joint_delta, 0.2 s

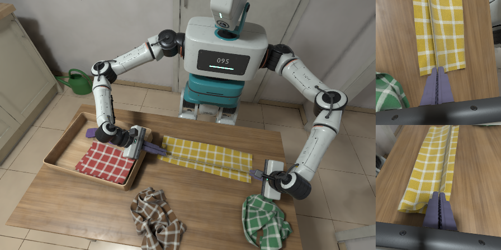R joints 58 59 -66 87 -56 77 -65, 439 -198 43, -16 74 -65, 96 -3 -26, 3. L joints 98 25 -120 59 -48 93 -65, 473 200 44, -48 -16 -86, -88 3 48, 2. Torso joints 306. Base. Camera 829 -77 800, -59 -3 -80, -14 99 6

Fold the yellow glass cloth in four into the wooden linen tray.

R497483493477481497491498 L466469501430499516471498 B500500500
